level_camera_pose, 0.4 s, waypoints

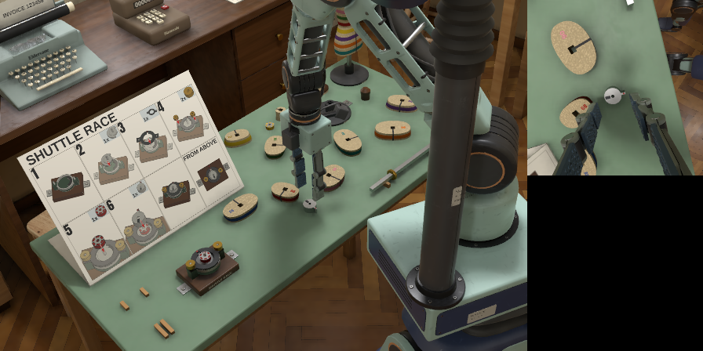R 7 966 1096, -1 100 0, 61 0 -79, 46. Base. Camera 1042, -6 65 76, 100 10 0
R502741524499600500561500421046 B500500500

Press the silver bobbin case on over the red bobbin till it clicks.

R502745524500600500561501421046
